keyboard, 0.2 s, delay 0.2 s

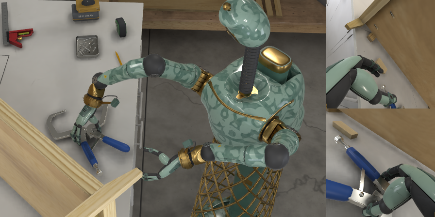R -223 1424 1200, 16 97 -16, -80 3 -59, 68, tips 13 -1 105, 18 80 106, 3 80 106. L -33 1297 1001, -90 0 44, 35 -61 71, 53, tips 13 -7 105, 17 -72 105, 4 -72 105. Camera 1450, 2 73 68, 100 -2 0

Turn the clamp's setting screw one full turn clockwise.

R> d1 f1 x15 L> d1
